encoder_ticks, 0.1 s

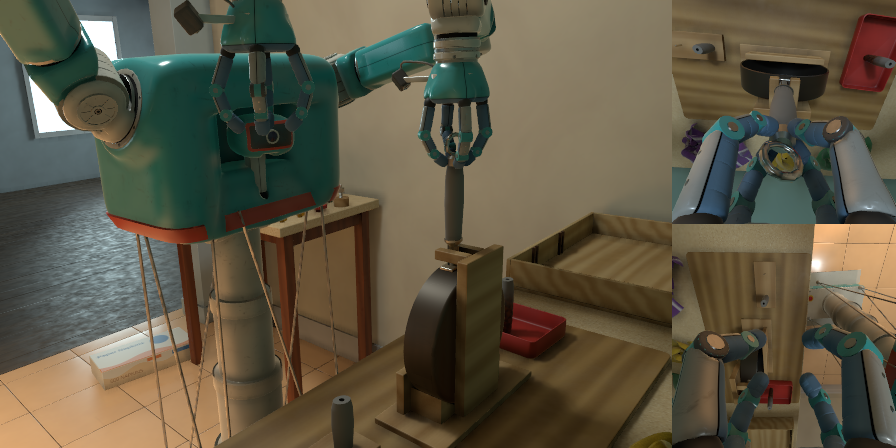R joints 142 70 -122 113 -47 77 99, 370 -239 450, -1 0 -100, -67 75 0, 45, tips 0 -29 123, 29 0 123, 0 29 123, -29 0 123. L joints 103 25 -73 72 -77 95 -156, 476 8 380, 0 -1 -100, -71 70 -1, 16, tips 0 13 122, 15 0 122, 0 -16 122, -14 0 122. Torso joints 540. Base. Camera 836 -669 500, -63 73 -26, 77 64 -4
3669,2840,666,3336,1510,2926,3176,45,0,-29,123,29,0,123,0,29,123,-29,0,123,3219,2331,1222,2864,1171,3134,277,16,0,13,122,15,0,122,0,-16,122,-14,0,122,540,0,0,2048

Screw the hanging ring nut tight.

3669,2840,666,3336,1510,2926,3177,45,0,-29,123,29,0,123,0,29,123,-28,0,123,3225,2333,1215,2866,1179,3131,415,20,0,16,122,18,0,122,0,-19,122,-17,0,122,540,0,0,2048
